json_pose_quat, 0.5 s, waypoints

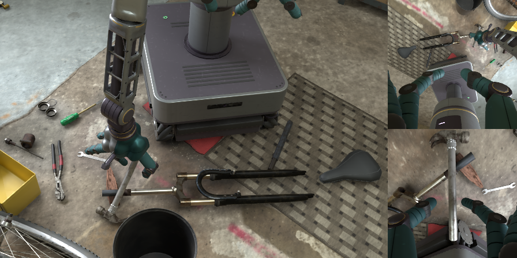R 485 -376 148, -11 9 -99, -66 -75 1, 67, tips 0 -59 232, 37 164 207, 0 37 235, -37 165 206. L 506 -117 813, 0 0 -100, -26 -97 0, 44, tips 0 38 232, 37 -164 207, 0 -34 234, -37 -164 206. Camera 1372 -420 1402, -62 18 -76, 20 98 7
{"right": {"position": [0.485, -0.376, 0.148], "rotation": [0.023, -0.934, 0.350, 0.069], "gripper": 0.067, "thumb": [0.000, -0.059, 0.232], "index": [0.037, 0.164, 0.207], "middle": [0.000, 0.037, 0.235], "ring": [-0.037, 0.165, 0.206]}, "left": {"position": [0.506, -0.117, 0.813], "rotation": [0.000, -0.991, 0.132, -0.002], "gripper": 0.044, "thumb": [0.000, 0.038, 0.232], "index": [0.037, -0.164, 0.207], "middle": [0.000, -0.034, 0.234], "ring": [-0.037, -0.164, 0.206]}}

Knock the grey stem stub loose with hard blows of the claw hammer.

{"right": {"gripper": 0.044, "thumb": [0.000, -0.041, 0.232], "index": [0.037, 0.165, 0.207], "middle": [0.000, 0.033, 0.235], "ring": [-0.037, 0.164, 0.207]}, "left": {"thumb": [0.000, 0.038, 0.231], "middle": [0.000, -0.035, 0.234]}}
